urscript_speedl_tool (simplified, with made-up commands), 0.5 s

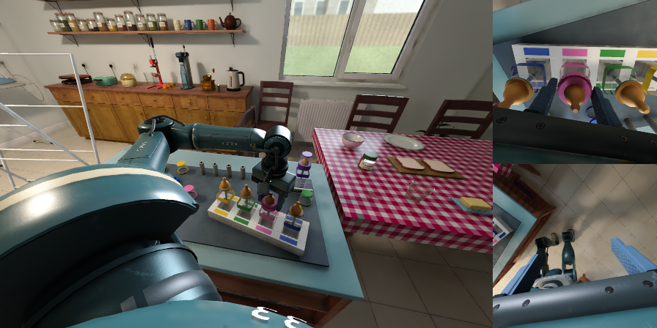R 453 58 -35, 0 100 0, 69 0 -72, 110. L 72 395 345, 0 100 1, -80 -1 60, 55. Base. Head 46 36. Camera 534, 0 59 81, 100 0 0

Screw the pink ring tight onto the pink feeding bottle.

right: speedl(in_tool([0.000, 0.000, 0.000, 0.00, 0.00, 0.00]), a=5)
right: rq_move(0)
left: speedl(in_tool([0.000, 0.000, 0.002, -0.01, 0.00, 1.85]), a=5)
left: rq_move(150)
set_base([0.000, 0.000, 0.000])
set_head([0.00, 0.00])
